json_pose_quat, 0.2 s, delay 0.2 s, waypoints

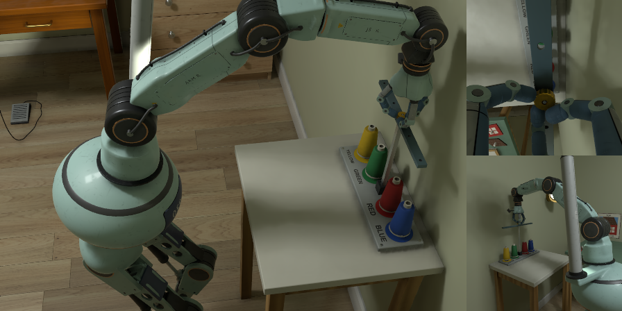R 591 153 278, 0 0 -100, 96 -27 0, 18, tips 0 -19 132, -5 13 121, -17 0 132. Base. Camera 405 -953 1198, -14 69 -71, 98 20 0
{"arm": {"position": [0.591, 0.153, 0.278], "rotation": [0.000, 0.796, 0.606, 0.002], "gripper": 0.018, "thumb": [0.000, -0.019, 0.132], "index": [-0.005, 0.013, 0.121], "middle": [-0.017, 0.000, 0.132]}, "base": [0.000, 0.000, 0.000]}

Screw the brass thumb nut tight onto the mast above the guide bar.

{"arm": {"position": [0.592, 0.155, 0.277], "rotation": [0.002, 0.633, 0.775, 0.001], "gripper": 0.038, "thumb": [0.000, -0.025, 0.132], "index": [0.025, 0.017, 0.134], "middle": [-0.023, 0.014, 0.132]}, "base": [-0.001, 0.000, 0.000]}
